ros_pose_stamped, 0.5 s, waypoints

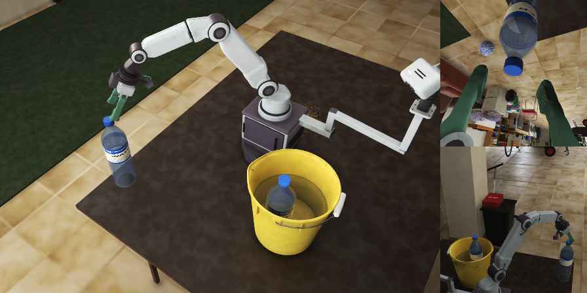R 443 -356 1123, 39 -31 -87, 62 78 0, 72. Camera 1017 493 1964, -55 -41 -73, -59 81 -1
pose: {position: {x: 0.4431, y: -0.3561, z: 1.1231}, orientation: {x: 0.320, y: 0.912, z: -0.084, w: 0.243}}
gripper: {position: 0.0715}

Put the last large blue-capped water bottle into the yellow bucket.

pose: {position: {x: 0.4494, y: -0.3611, z: 1.1088}, orientation: {x: 0.320, y: 0.911, z: -0.085, w: 0.244}}
